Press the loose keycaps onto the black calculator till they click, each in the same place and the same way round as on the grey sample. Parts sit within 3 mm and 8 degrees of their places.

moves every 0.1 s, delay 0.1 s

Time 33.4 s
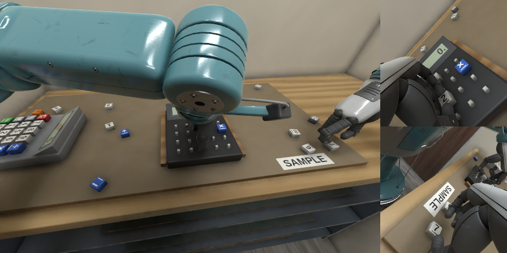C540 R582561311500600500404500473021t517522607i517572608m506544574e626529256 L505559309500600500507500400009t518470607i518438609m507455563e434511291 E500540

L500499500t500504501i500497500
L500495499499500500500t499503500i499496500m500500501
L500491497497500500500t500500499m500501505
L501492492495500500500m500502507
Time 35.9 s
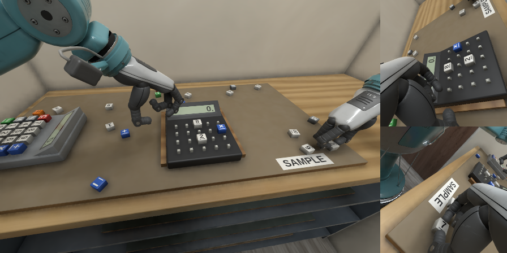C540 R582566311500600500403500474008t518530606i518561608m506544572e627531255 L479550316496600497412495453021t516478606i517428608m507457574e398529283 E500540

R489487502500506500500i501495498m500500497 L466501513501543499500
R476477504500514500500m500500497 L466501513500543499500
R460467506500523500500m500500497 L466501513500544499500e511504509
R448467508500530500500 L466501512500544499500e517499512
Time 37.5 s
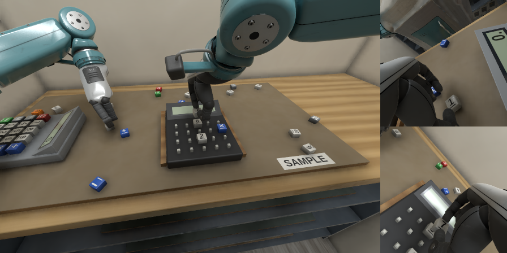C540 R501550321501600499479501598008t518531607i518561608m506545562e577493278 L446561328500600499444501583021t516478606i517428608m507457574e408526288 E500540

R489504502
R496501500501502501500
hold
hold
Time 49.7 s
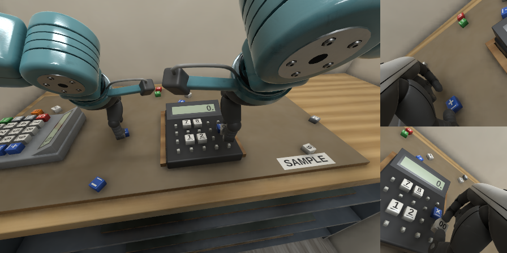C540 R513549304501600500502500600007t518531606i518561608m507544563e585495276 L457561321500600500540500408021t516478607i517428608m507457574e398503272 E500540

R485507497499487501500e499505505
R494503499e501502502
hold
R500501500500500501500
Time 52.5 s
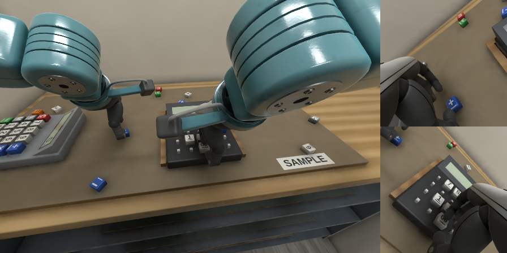C540 R508558299501600493483507598013t517527606i518566606m507544570e586500280 L457561321500600500540500408021t516478607i517428608m507457574e398503273 E500540

hold
Ri499501503
Ri499501504
R501503498t500495501i499507504 L500504500t501496500i501505500
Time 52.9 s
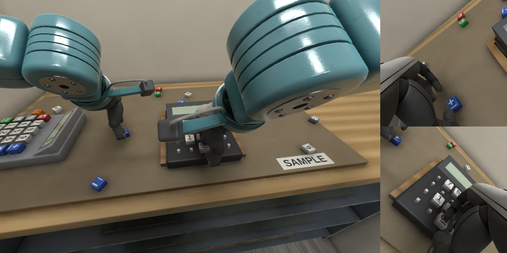C540 R508558299501600494483506598013t517527606i518566606m507543573e586500280 L457561321500600500540500408021t516478607i517428608m507457574e398504273 E500540

R501493498i498509504m500500501e500493495 L500512500500501500500
R505485499498499499500t499496500i498509503 L500514500i501505500
R510480502499497500500i499505501 L500509500t500498500i500505500
R523476504500494500500t500499499i501499498 L501503500t500498499i500505500
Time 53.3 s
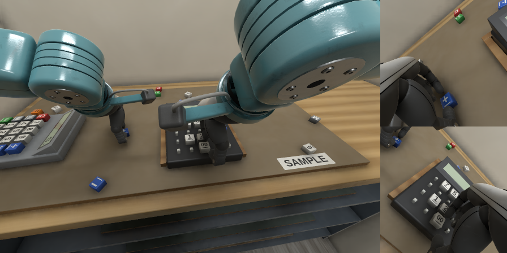C540 R510552299501600492481509598022t516522607i516575610m507543574e589498277 L457565320500600500539500408014t517474607i518434608m507457574e398505273 E500540

R537473507501491500500 Lt500498499i500505500
R549477508502489500500i500497499 Lt501497500i501505500
R556487509502487500500 Lt501496500i501505500
R558496510501486500500i500499500e552532468 Lt500496500i500503500
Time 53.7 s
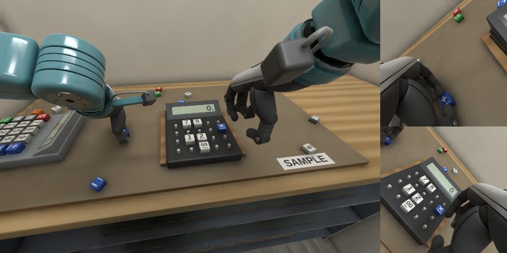C540 R530543302502600494466506594022t517521606i517572608m507543574e609505268 L457566320500600500539500408008t518471607i518439608m507457574e398505274 E500540

R559499510501485501500e546533464 L500501500t500499499i500501499m500500499
R559500510502485501500 Lt500498498i500504497m500500497
R559500510502486500500 L500500500t500497498i501504497
R559501511501486500500 L503495499t500496499i501505498m500500497
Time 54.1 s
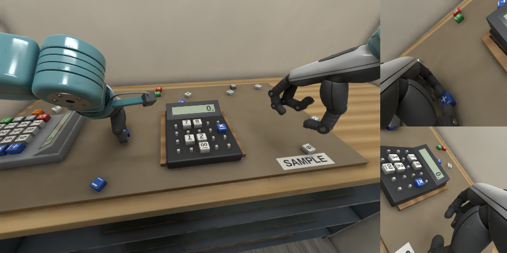C540 R555543307501600497446503584021t517521606i517572608m507543574e626520253 L457566321500600500539500408007t518470606i518439608m507457572e398505274 E500540

R559500511501486500500 L510487498500501500500m500500497
R557500509501486500500 L522477495500503500500m500500497
R553501508502487500500 L535467491500505500500m500500497
R543501507501489500500 L546467488500506500500e535476504
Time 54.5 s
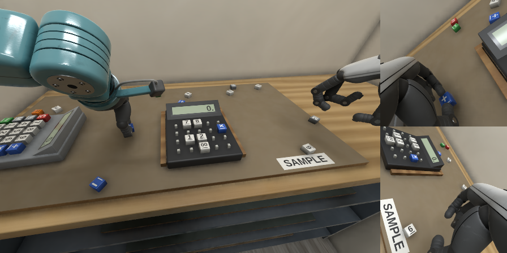C540 R579543311500600499431501572021t517521606i517572608m507543574e632528243 L466557318500600500536500407007t518469607i518439608m507457568e404500275 E500540

R530500505501492500500 L553475486500506500500m500500497e542478506
R516500504 L556486486500506500500e546485509
L556495486500507500500m500500497e547490509
L556499486500507500500e547491506
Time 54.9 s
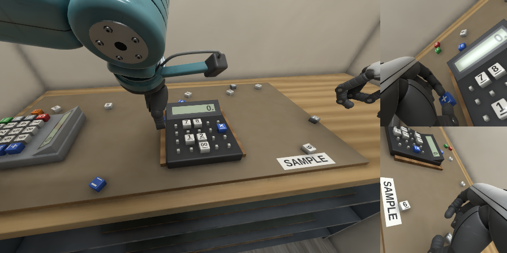C540 R587543312500600500426500567021t517521606i517572608m507543574e632529241 L489549312500600500527500404007t518469607i518439608m507457565e423493278 E500540

L556500486500507499500
L554501486500506499500m500499499
L550502487500506500500
R500500500 L541503490500505500500
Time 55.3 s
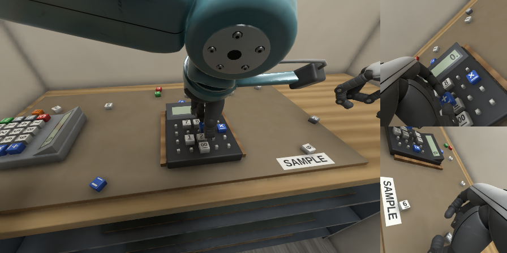C540 R587543312500600500426500567021t517521606i517572608m507543574e632529241 L511550307499600500518500402007t518469607i518439608m507456563e443492279 E500540

L528505493500504499500
L515505496
hold
hold
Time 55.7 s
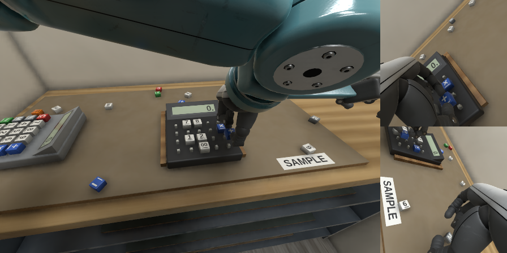C540 R587543312500600500426500567021t517521606i517572608m507543574e632529241 L520551304500600500514500401007t518469607i518439608m507456563e450493280 E500540

L500500500
hold
L500502500e499504503
L500508500500501500500e499512509
L500514500500502500500e497516512
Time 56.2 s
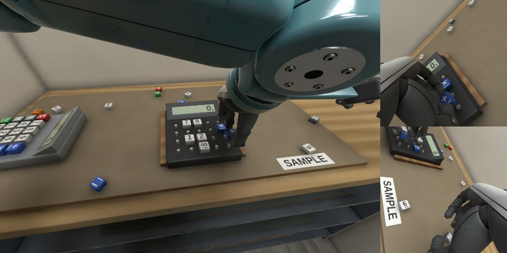C540 R587543312500600500426500567021t517521606i517572608m507543574e632530241 L520552304500600500514500401007t518469607i518439608m507456563e450496281 E500540

L500513500500502500500e499513509
Re499498499 L500509500
L500507500
L500506500
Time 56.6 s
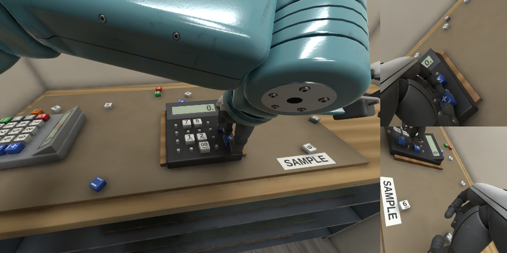C540 R587543312500600500426500567021t517521606i517572608m507543574e632529241 L520557304500600500512500401007t518469607i518439608m507456563e450499284 E500540

hold
hold
hold
L500501500t500498499i501505498m500499499
